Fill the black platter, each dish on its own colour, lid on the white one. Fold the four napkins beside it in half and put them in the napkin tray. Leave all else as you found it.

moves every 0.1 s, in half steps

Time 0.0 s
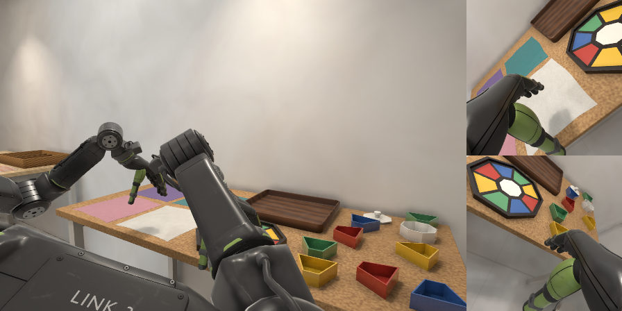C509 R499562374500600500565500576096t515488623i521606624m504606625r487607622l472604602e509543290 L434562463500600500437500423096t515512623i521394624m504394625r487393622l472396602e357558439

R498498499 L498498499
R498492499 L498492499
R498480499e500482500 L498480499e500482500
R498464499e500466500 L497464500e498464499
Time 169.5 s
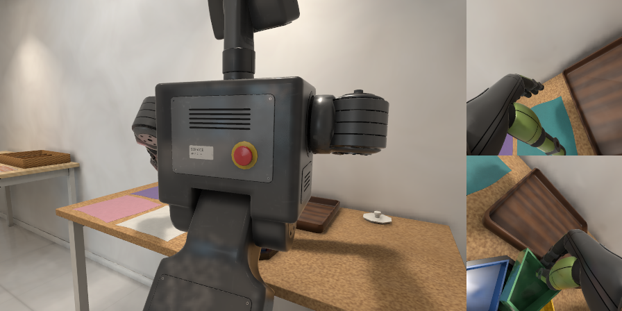C509 R527576483508599492556502583000t515540624i520553626m506550624r490543556l478542551e581514448 L511542532500600500460500408096t515512623i521394624m504394625r487393622l472396602e444538488

R507500505502506499500i498481491
R504504502i495488494m498483489
R502506499
R502508499
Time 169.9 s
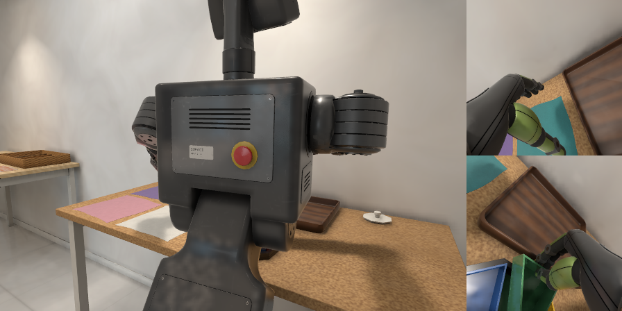C509 R528577484509599493559501581000t516540624i526551625m507552625r490543556l478542551e581514448 L511542532500600500460500408096t515512623i521394624m504394625r487393622l472396602e444538488

R500508497e500514497
R500508497e497520497
R500508497
R502508499
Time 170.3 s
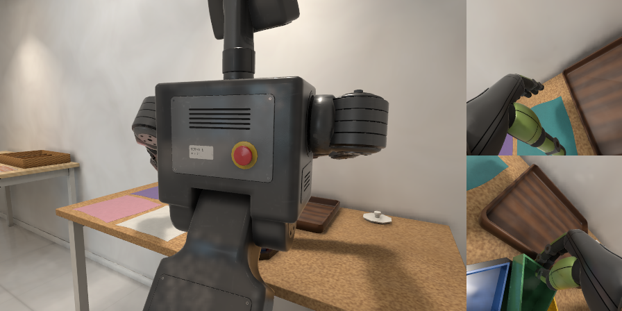C509 R528580484509599493559501581000t516540624i526551625m507552625r490543556l478542551e581517447 L511542532500600500460500408096t515512623i521394624m504394625r487393622l472396602e444538488

R500506497
R500506497
R500504497
hold
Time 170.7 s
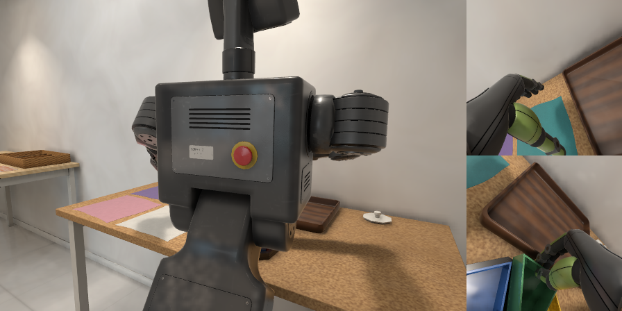C509 R528581484509599493559501581000t516540624i526551625m507552625r490543556l478542551e581518447 L511542532500600500460500408096t515512623i521394624m504394625r487393622l472396602e444538488

hold
R500498497
R500498497500502500500
R499498496e497516497
R499498493e500522494
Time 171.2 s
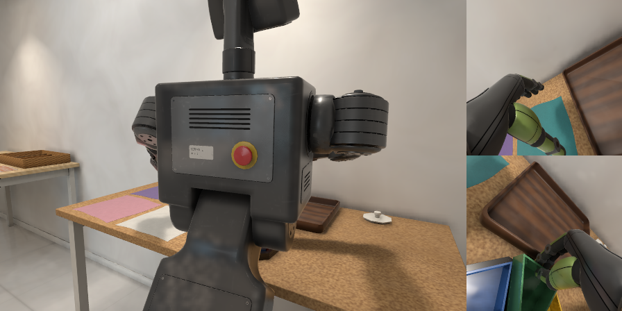C509 R528582484509599492559501581000t516540624i526551625m507552625r490543556l478542551e580519447 L511542532500600500460500408096t515512623i521394624m504394625r487393622l472396602e444538488

R498498491499502498500e495520497
R498498491e492512499
R495498491499502498500
R495498491
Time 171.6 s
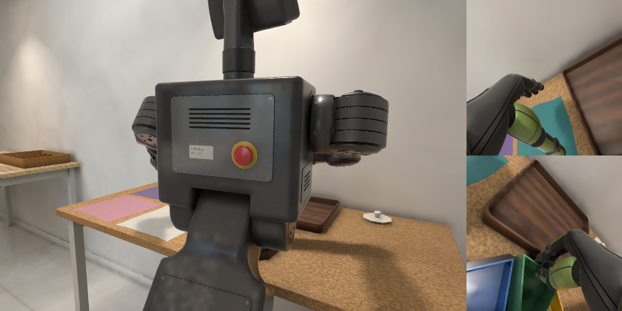C509 R527582483510599491560501580000t516540624i526551625m507552625r490543556l478542551e579522447 L511542532500600500460500408096t515512623i521394624m504394625r487393622l472396602e444538488

R496498490499502498500
R498498491
R499500493499502498500
R499504496
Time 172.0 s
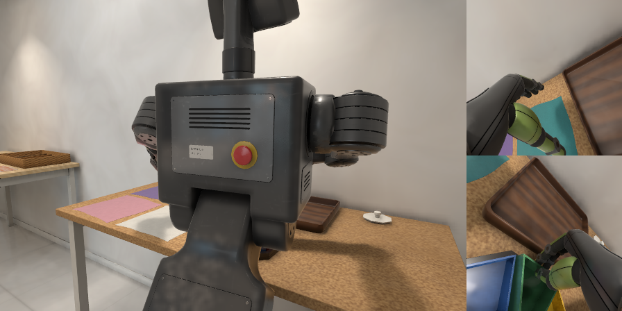C509 R526582482511599491561501579000t516540624i526551625m507552625r490543556l478542551e578523447 L511542532500600500460500408096t515512623i521394624m504394625r487393622l472396602e444538488

R499506496
R500506497
R500506497e500518494
R500506497e499524493
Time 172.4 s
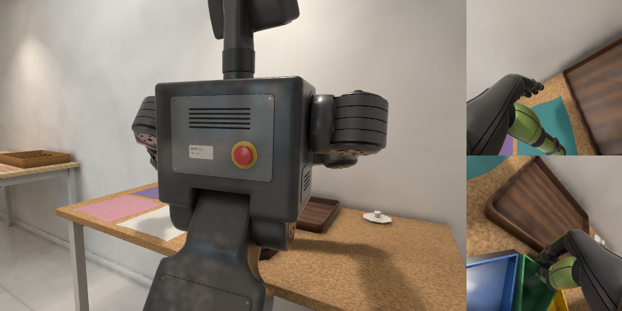C509 R526584481511599490561501579000t516540624i526551625m507552625r490543556l478542551e577525447 L511542532500600500460500408096t515512623i521394624m504394625r487393622l472396602e444538488

R502506499e502522493
R502504499e503514495
R500504497
R502502499
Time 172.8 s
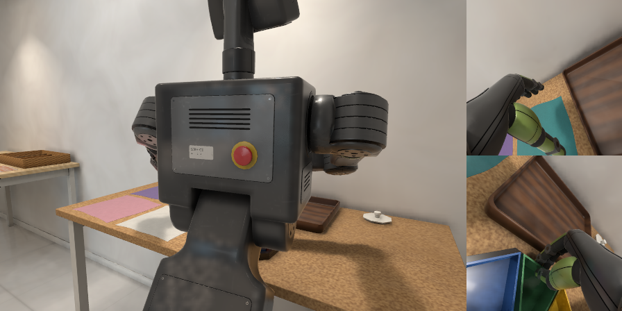C509 R526586481511599490561501579000t516540624i526551625m507552625r490543556l478542551e577528445 L511542532500600500460500408096t515512623i521394624m504394625r487393622l472396602e444538488

R502502499
hold
hold
Rt502525489i496492497m498488493
Rt500506498i499498499m499497498
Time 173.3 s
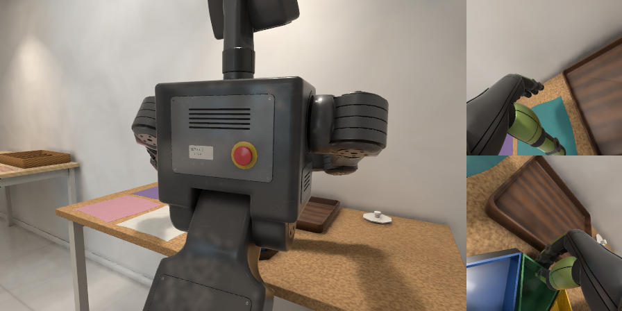C509 R526586481511599490561501579000t516540624i526551625m508552625r490543556l478542551e577528445 L511542532500600500460500408096t515512623i521394624m504394625r487393622l472396602e444538488

Rt500498500i500501500m500501500
Rt500496500i501504500m499503500
Rt500494500i502511501m500507500r500499501l500500501
Rt499491500i500512500m500511500r500498503l500499504
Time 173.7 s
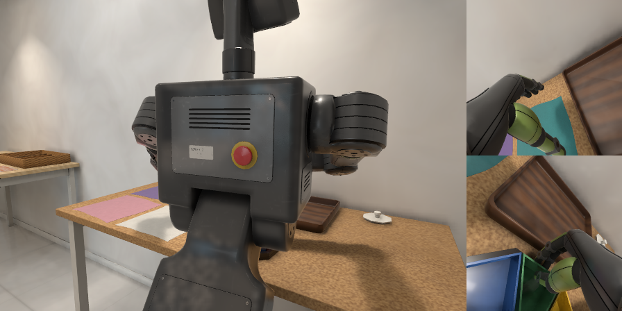C509 R526586481511599490561501579009t516534625i527559626m507558625r490542557l478541551e577528445 L511542532500600500460500408096t515512623i521394624m504394625r487393622l472396602e444538488

Rt499494500i499507500m499508501r500497504l500499503
Rt500498500i497502500r500499506l501498505
Ri498500500r500499504l500500503
Rt500501500l500500503
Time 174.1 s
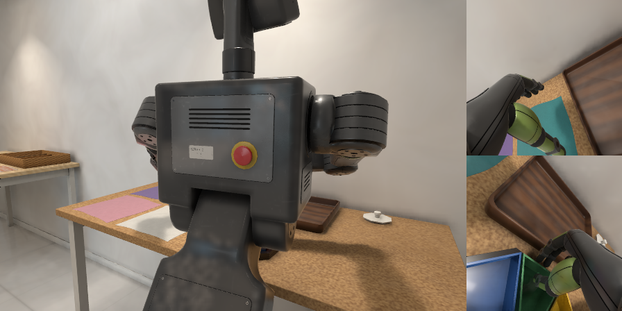C509 R526586481511599490561501579018t515530625i524563626m506564626r490540563l478540557e577528445 L511542532500600500460500408096t515512623i521394624m504394625r487393622l472396602e444538488

Rr500500502
Rr500500502l501500502
Rr500500502
Rr500500502
Rl500499501
R500494497
R500478497
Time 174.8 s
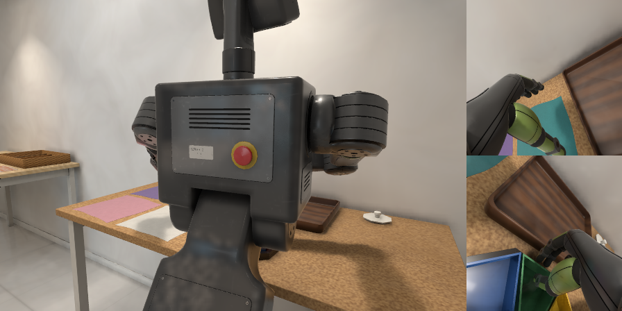C509 R526585481511599490561501579018t515530625i524563626m506564626r490540566l478539560e577528445 L511542532500600500460500408096t515512623i521394624m504394625r487393622l472396602e444538488

R503458497
R510440499
R527440500501502502500t500492500i500507500m500507500
R555458505501506502500t500487500i500513500m500513500e549456495
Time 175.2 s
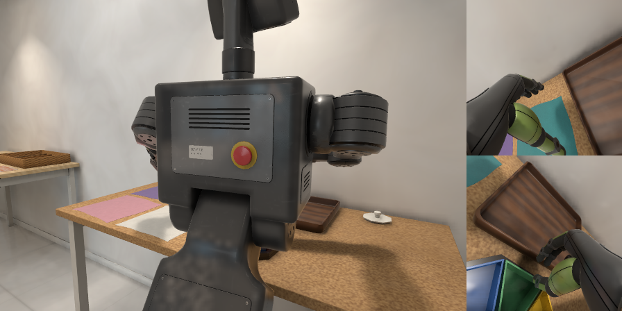C509 R530574482510599491562501578026t515526625i524567626m506568626r490540566l478539560e581522446 L511542532500600500460500408096t515512623i521394624m504394625r487393622l472396602e444538488

R577478509501508502500e565438489
R587492512503508503500e565432483
R589496510503508503500e565446475
R589496510503508503500
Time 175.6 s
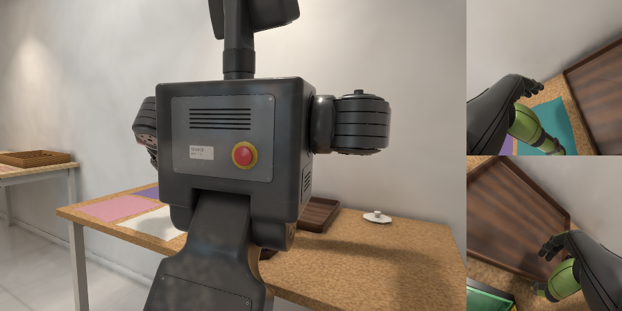C509 R548573485508599492567501574044t515518625i524576626m506577626r490540566l478539560e595510442 L511542532500600500460500408096t515512623i521394624m504394625r487393622l472396602e444538488

R586496510501508502500
R586496510501508502500
R589498510503508503500
R589498510504508502500
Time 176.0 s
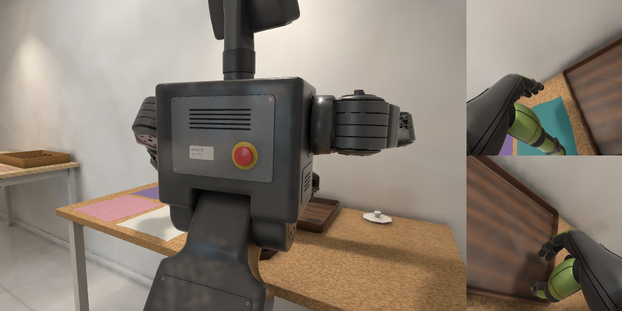C509 R564572487506600492571501571044t515517625i524576626m506577626r490540566l478539560e607507434 L511542532500600500460500408096t515512623i521394624m504394625r487393622l472396602e444538488

R587498512504508502500
R587496512504508502500
R587496512504508502500
R586496510501508502500
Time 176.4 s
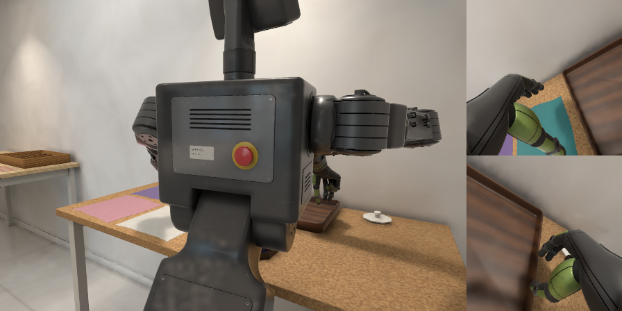C509 R586572490504600495575500566044t515517625i524576626m506577626r490540566l478539560e617506424 L511542532500600500460500408096t515512623i521394624m504394625r487393622l472396602e444538488

R587498512501508502500
R587498512504508502500
R586496510504508502500
R586496510504508502500
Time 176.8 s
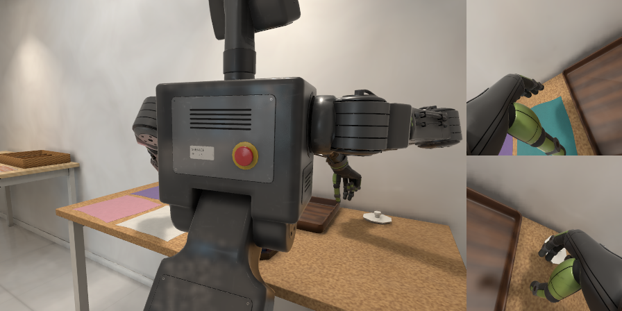C509 R605572493502600496579501561044t515517625i524576626m506577626r490540566l478539560e623505416 L511542532500600500460500408096t515512623i521394624m504394625r487393622l472396602e444538488

R586496510504508502500
R584498511504508502500
R584496511503508500500
R584496511503508500500
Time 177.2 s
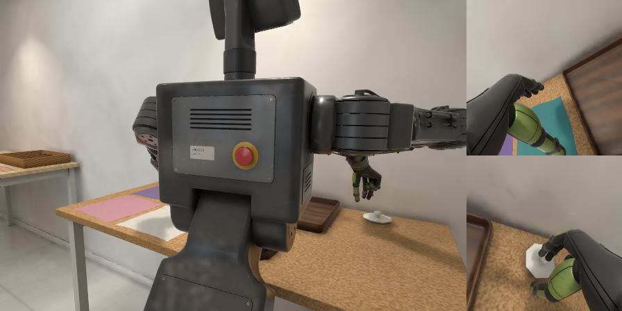C509 R621572495501600498582500557044t515517625i524576626m506577626r490540566l478539560e626505411 L512542532500600500460500408096t515512623i521394624m504394625r487393622l472396602e444538488

R583498510504508502500
R570508508504506502500
R553518506503504500500
R527526503
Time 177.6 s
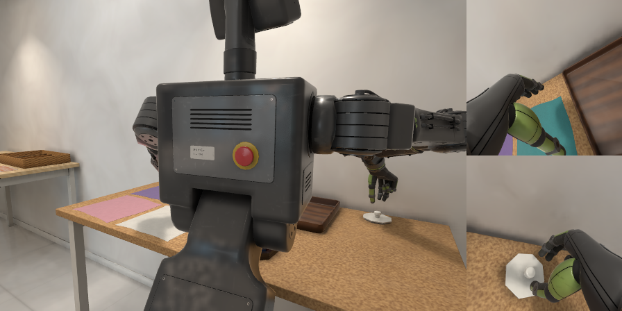C509 R637575497500600500585500553044t515517625i524576626m506577626r490540566l478539560e626507410 L512542532500600500460500408096t515512623i521394624m504394625r487393622l472396602e444538488

R506528500
hold
R496502498
hold
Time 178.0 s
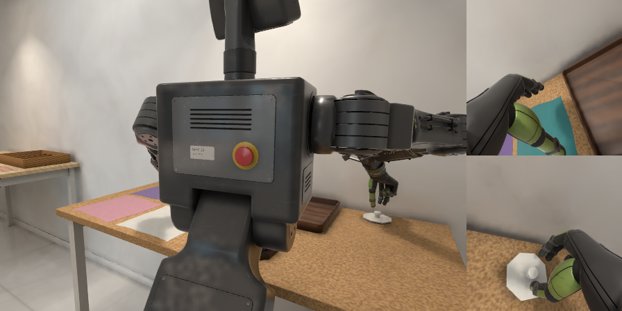C509 R637578497500600500585500553044t515517625i524576626m506577626r490540566l478539560e626509410 L512542532500600500460500408096t515512623i521394624m504394625r487393622l472396602e444538488

hold
hold
hold
R497496500
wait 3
R497500500
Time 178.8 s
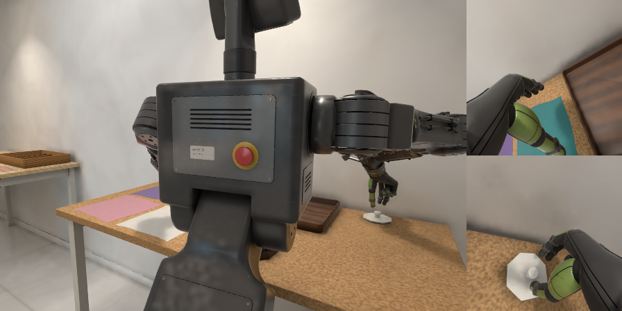C509 R637578498500600500585500553044t515517625i524576626m506577626r490540566l478539560e626509410 L512542532500600500460500408096t515512623i521394624m504394625r487393622l472396602e444538488

R499504498
R497508497
R497508497
R499508498
